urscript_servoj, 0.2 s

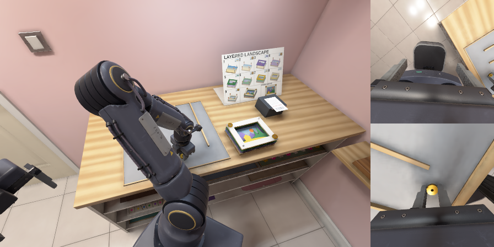R joints -10 40 -87 133 60 38 -4, 190 -432 20, 0 0 -100, -93 38 0, 23. L joints -47 25 -5 86 -13 83 45, 377 -12 291, 0 0 -100, 0 -100 0, 110. Torso joints 479. Base. Head -64 48. Camera 6 -73 692, 29 -61 -74, -90 -43 0
servoj([-0.1773, 0.6930, -1.5238, 2.3146, 1.0487, 0.6683, -0.0659]) # right
rq_move(202) # right
servoj([-0.8178, 0.4365, -0.0871, 1.5022, -0.2225, 1.4475, 0.7891]) # left
rq_move(0) # left
set_torso([0.479])
set_base([0.000, 0.000, 0.0000])
set_head([-1.1256, 0.8333])

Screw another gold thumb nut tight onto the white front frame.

servoj([-0.2332, 0.6900, -1.5952, 2.3126, 1.0008, 0.7040, -0.0312]) # right
rq_move(255) # right
set_base([0.000, 0.000, -0.0001])
set_head([-1.1230, 0.8340])
